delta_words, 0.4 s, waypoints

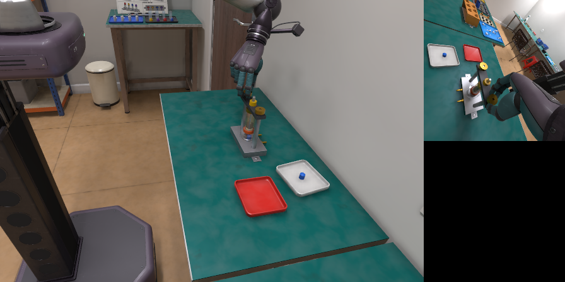R 120 335 708, 0 100 2, -47 1 -88, 19, tips 16 29 124, 24 63 124, 5 62 125, -10 43 56, -22 42 51. Base. Camera 485, 3 59 81, 100 -5 0

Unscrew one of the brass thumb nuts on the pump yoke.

R right 0 tipnear 1 ccw 63 tipright 1 close 14t500516495i499495498m501493498r500499500l501500500 B500500500
